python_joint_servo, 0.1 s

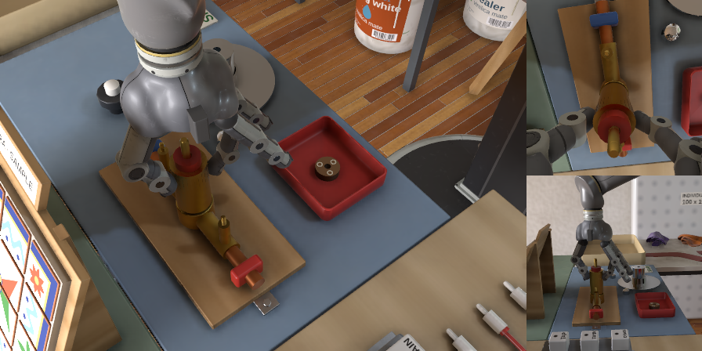R joints -24 56 -55 78 23 83 131, 704 -90 953, 0 1 -100, -98 18 0, 38, tips 0 -32 176, 30 108 170, 0 29 178, -30 104 173. Torso joints 757. Camera 890 298 1515, -36 -47 -80, -80 60 0
arm.servo_j([-0.412, 0.979, -0.968, 1.360, 0.403, 1.452, 2.286])
arm.gripper.move(0.038)
arm.move_thumb(0.000, -0.032, 0.176)
arm.move_index(0.030, 0.108, 0.170)
arm.move_middle(0.000, 0.029, 0.178)
arm.move_ring(-0.030, 0.104, 0.173)
torso.move(0.757)

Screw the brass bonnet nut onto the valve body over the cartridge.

arm.servo_j([-0.374, 0.939, -0.893, 1.363, 0.342, 1.406, 2.030])
arm.gripper.move(0.041)
arm.move_thumb(0.000, -0.034, 0.176)
arm.move_index(0.030, 0.109, 0.169)
arm.move_middle(0.000, 0.031, 0.178)
